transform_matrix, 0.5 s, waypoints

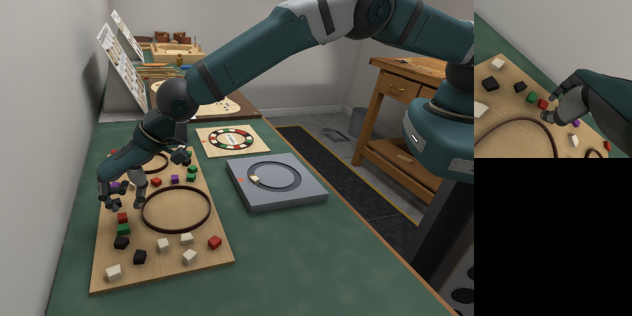R 698 413 50, 0 -2 -100, 84 55 0, 14, tips 15 26 125, 16 67 125, 7 43 74. Base. Camera 376 766 429, 23 -83 -51, -95 -31 6
matrix: -0.546 0.838 0.005 0.698 0.838 0.546 -0.016 0.413 -0.016 -0.005 -1.000 0.050; gripper: 0.014; thumb: 0.015 0.026 0.125; index: 0.016 0.067 0.125; middle: 0.007 0.043 0.074
base: 0.000 0.000 0.000

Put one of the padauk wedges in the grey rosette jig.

matrix: -0.546 0.838 0.005 0.703 0.838 0.546 -0.017 0.420 -0.016 -0.005 -1.000 0.032; index: 0.015 0.067 0.125
